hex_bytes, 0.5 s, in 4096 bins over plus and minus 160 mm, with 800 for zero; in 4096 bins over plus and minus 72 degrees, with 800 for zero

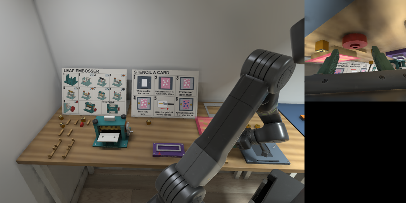R 383 651 605, -59 68 43, -59 0 -81, 67. Base. Camera 693, 0 56 83, 100 0 0

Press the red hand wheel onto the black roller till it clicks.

87880692380080080063F800800800
